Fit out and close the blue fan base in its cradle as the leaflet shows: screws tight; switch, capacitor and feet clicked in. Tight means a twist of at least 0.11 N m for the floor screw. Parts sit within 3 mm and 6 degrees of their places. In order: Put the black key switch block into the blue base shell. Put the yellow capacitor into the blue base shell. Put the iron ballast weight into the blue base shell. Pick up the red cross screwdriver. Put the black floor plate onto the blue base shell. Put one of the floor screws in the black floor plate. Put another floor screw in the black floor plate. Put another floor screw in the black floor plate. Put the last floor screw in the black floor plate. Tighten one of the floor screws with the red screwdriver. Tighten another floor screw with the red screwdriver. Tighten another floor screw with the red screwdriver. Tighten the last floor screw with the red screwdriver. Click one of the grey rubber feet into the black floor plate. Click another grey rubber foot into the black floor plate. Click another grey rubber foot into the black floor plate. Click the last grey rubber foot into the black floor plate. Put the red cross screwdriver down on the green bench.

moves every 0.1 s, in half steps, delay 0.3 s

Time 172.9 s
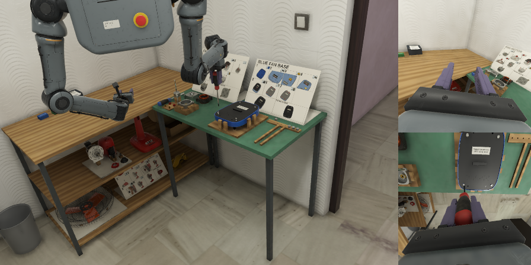C530 R503670661500600500585500447030e480621579 L382667657494506600600500506049e346620541

hold
hold
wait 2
R500516500
R500532500
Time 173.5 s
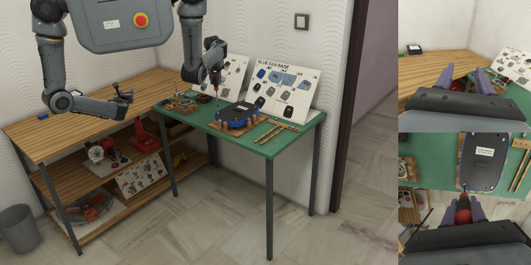C530 R502671660501600500588500452030e480621579 L382667657494506600600500506049e346620541

R502532500
R500524500
R500520502
R500516500
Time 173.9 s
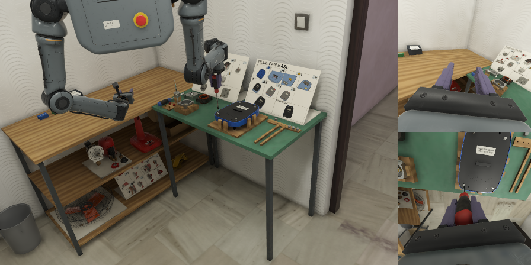C530 R502676660501600500588499452030e484622578 L382667657494506600600500506049e346620541

R500508500
hold
R500504500500500500500
hold
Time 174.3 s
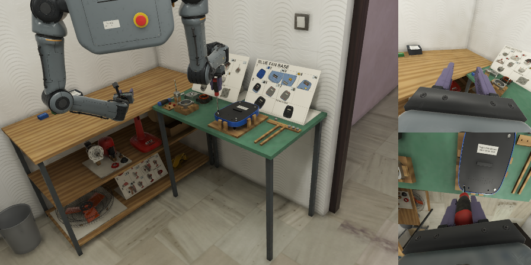C530 R502679660500600500588500452030e486622577 L382667658494506600600500506049e346620541

hold
R498506498502524500500
R498506498502552500500
R498506498500580498500
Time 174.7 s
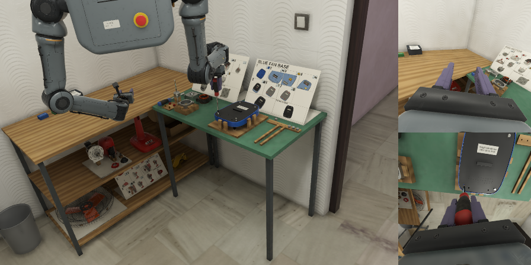C530 R502679661500600499588500452030e486622578 L382667658494506600600500506049e346620541

R498506498500600500500
R498504498502610500500
R496504498502614500500
R498504500502614500500
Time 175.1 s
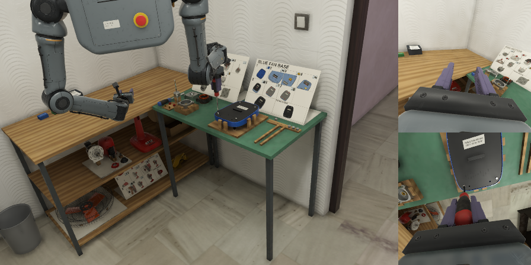C530 R502679660500600499558499418030e487622576 L382667658494506600600500506049e346620541

R498504500500614500500
R498504500502614500500
R498504500502614500500
R500504500502614500500
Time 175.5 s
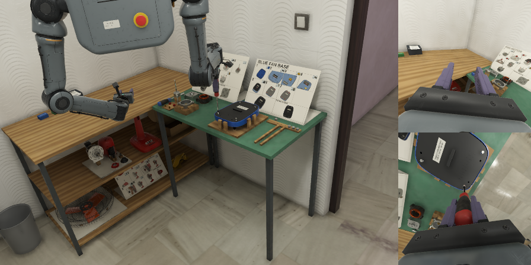C530 R502679660500600499466499406030e488623572 L382667658494506600600500506049e346620541

R500504500502614500500
R500504500502614500500
R500504500500614500500
R502504500500614500500
